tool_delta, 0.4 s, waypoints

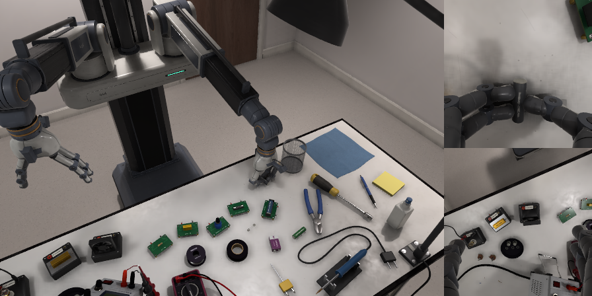R -410 571 500, 0 100 0, 99 0 16, 126, tips 0 -75 146, 12 74 147, -12 74 147. L 121 873 735, 0 100 1, -75 1 -66, 8, tips 0 14 128, 12 -11 130, -12 -11 130. Camera 877, -2 69 72, 100 3 0

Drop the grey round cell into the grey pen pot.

R499499500 L500500494500500498492t500492496i500507497m500507497
